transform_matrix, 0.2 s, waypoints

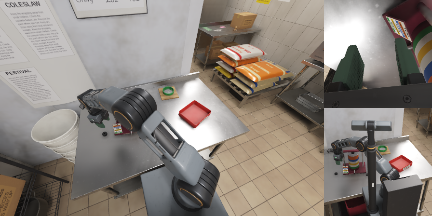R 500 338 175, 1 1 -100, 88 -48 0, 44. Base. Head -18 48. Camera 14 142 747, 63 -21 -75, -31 -95 0
matrix: 0.479 0.878 0.005 0.500 0.878 -0.479 0.010 0.338 0.011 0.000 -1.000 0.175; gripper: 0.044
base: 0.000 0.000 0.000
head: -0.317 0.843

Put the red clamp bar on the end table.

matrix: 0.401 0.916 0.002 0.507 0.916 -0.401 0.002 0.310 0.002 0.001 -1.000 0.222
